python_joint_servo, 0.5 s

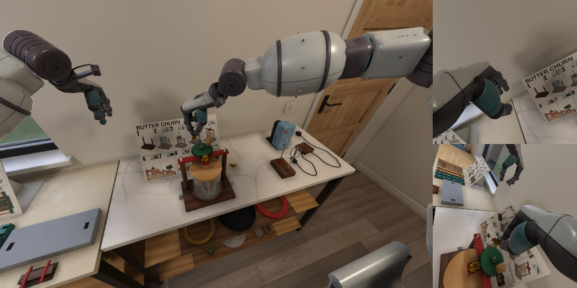R joints 128 52 -118 116 92 -35 15, 643 -100 329, 6 8 -100, 64 76 10, 0, tips 22 49 153, 26 67 155, 8 56 79. L joints 88 46 -58 101 56 -88 47, 773 225 380, 0 0 -100, -100 -3 0, 36, tips 21 -30 153, 34 -86 155, 9 -86 154. Torso joints 548. Base. Head -18 40. Camera 138 -26 677, 73 -24 -64, -31 -95 0
right.servo_j([2.241, 0.906, -2.064, 2.021, 1.601, -0.617, 0.259])
right.gripper.move(0.000)
right.move_thumb(0.022, 0.049, 0.153)
right.move_index(0.026, 0.067, 0.155)
right.move_middle(0.008, 0.056, 0.079)
left.servo_j([1.536, 0.804, -1.020, 1.755, 0.971, -1.543, 0.817])
left.gripper.move(0.036)
left.move_thumb(0.021, -0.030, 0.153)
left.move_index(0.034, -0.086, 0.155)
left.move_middle(0.009, -0.086, 0.154)
torso.move(0.548)
base.move(0.000, 0.000, 0.000)
head.move(-0.311, 0.691)

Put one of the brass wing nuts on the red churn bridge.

right.servo_j([2.063, 0.829, -1.928, 1.925, 1.930, -0.649, -0.327])
right.gripper.move(0.001)
right.move_thumb(0.025, 0.065, 0.148)
right.move_index(0.028, 0.051, 0.149)
right.move_middle(0.009, 0.056, 0.078)
left.move_thumb(0.021, -0.031, 0.153)
head.move(-0.309, 0.691)
